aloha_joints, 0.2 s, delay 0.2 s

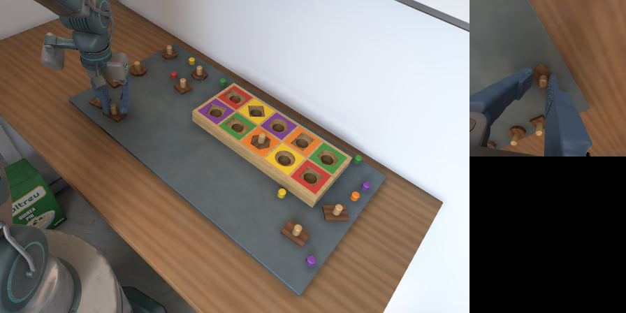R joints -22 18 117 0 45 -6, 452 170 40, -1 0 -100, -47 88 0, 26. Torso joints 27. Base. Camera 17 -361 659, 58 24 -78, 48 -88 9
[-0.382, 0.311, 2.046, 0.001, 0.792, -0.103, 0.29, 0.027, 0.000, 0.000, 0.000]

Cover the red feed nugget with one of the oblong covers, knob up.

[-0.380, 0.316, 2.054, 0.001, 0.777, -0.105, 0.29, 0.027, 0.000, 0.000, 0.000]
